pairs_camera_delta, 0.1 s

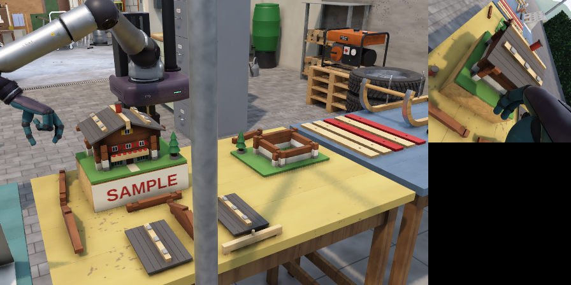R -492 -9 1127, 9 98 18, 94 -14 30, 43, tips 14 18 125, 24 76 125, 7 76 125, -10 40 66, -21 39 59. Base. Camera 616, 0 -92 -38

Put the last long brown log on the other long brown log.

position x=-9 y=+48 z=+15 rotation rx=-0.4 ry=-1.1 rz=+0.1 grip=+1 thumb thumb_x=+0 thumb_y=+0 thumb_z=+0 ring ring_x=+0 ring_y=+0 ring_z=+0 little little_x=+0 little_y=+0 little_z=+0 | base forward=+0 left=+0 turn_left=+0.0
